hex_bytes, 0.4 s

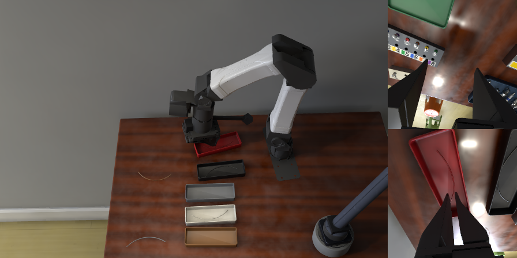R 2 1203 856, -10 99 -2, 22 1 -97, 10. L -44 1107 201, -3 100 2, 17 3 -98, 75. Camera 1235, -4 80 60, 100 5 0

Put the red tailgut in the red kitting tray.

7A97E773E84F6F77FEDE1800800800800800800000
